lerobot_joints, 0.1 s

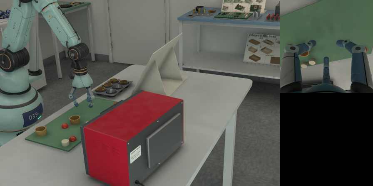R joints -1 11 124 1 33 -41, 363 8 821, 1 1 -100, 75 66 1, 63, tips 0 -39 146, 34 20 147, -34 19 147. Torso joints 162. Base. Camera 1295 -1247 1520, -42 82 -40, 90 43 -5
{"j1.pos": -0.7, "j2.pos": 11.2, "j3.pos": 124.3, "j4.pos": 0.9, "j5.pos": 33.1, "j6.pos": -41.5, "grip.pos": 44, "thumb_x.pos": 0.0, "thumb_y.pos": -39.5, "thumb_z.pos": 146.3, "index_x.pos": 33.8, "index_y.pos": 19.9, "index_z.pos": 147.0, "middle_x.pos": -34.2, "middle_y.pos": 19.5, "middle_z.pos": 146.7, "t1.pos": 162.0, "forward.pos": 0.0, "left.pos": 0.0, "turn_left.pos": 0.0}

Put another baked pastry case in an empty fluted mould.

{"j1.pos": 6.9, "j2.pos": 12.0, "j3.pos": 123.7, "j4.pos": 2.4, "j5.pos": 32.9, "j6.pos": -48.2, "grip.pos": 44, "thumb_x.pos": 0.0, "thumb_y.pos": -39.6, "thumb_z.pos": 146.3, "index_x.pos": 34.1, "index_y.pos": 20.2, "index_z.pos": 147.0, "middle_x.pos": -34.2, "middle_y.pos": 19.6, "middle_z.pos": 146.7, "t1.pos": 162.0, "forward.pos": -0.1, "left.pos": 0.1, "turn_left.pos": 0.0}
